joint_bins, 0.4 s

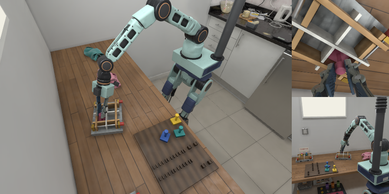R joints 3 54 1 74 16 33 -37, 733 13 93, 34 15 -93, -38 92 1, 20. Torso joints 402. Camera 855 566 765, -42 -55 -72, -80 60 2

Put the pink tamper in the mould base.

126 129 126 126 127 130 130 58 128
